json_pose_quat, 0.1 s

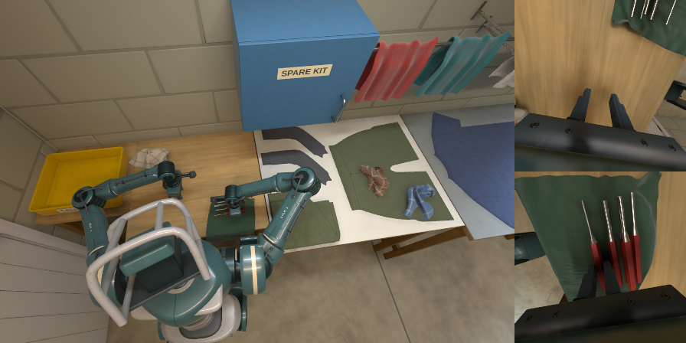R 320 -154 26, 0 0 -100, 100 9 0, 14. L 405 93 94, 0 2 -100, -100 -1 0, 34. Base. Camera -56 -201 1080, 49 -6 -87, -9 -100 2
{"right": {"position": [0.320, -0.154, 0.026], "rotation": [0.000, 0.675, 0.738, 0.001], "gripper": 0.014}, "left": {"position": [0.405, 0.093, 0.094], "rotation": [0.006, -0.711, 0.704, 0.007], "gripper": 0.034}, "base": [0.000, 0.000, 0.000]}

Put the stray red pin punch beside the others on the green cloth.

{"right": {"position": [0.320, -0.154, 0.019], "rotation": [0.000, 0.675, 0.738, 0.002], "gripper": 0.009}}
